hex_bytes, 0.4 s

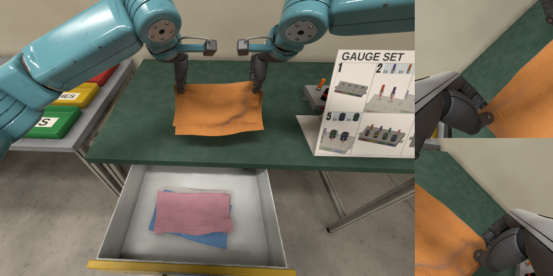R 127 266 411, 0 100 0, 0 0 100, 1, tips 16 42 122, 20 57 125, 4 57 125. L -66 266 409, -1 100 0, 1 0 -100, 0, tips 15 -41 123, 17 -56 124, 5 -55 124. Base. Head 0 49. Camera 1310, 0 75 66, 100 0 0

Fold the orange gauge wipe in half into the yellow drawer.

81D5A97BF800800800FFF8008008008008008008008008007E4A567BB800800800FFF800800800800800800800800800808800800800800
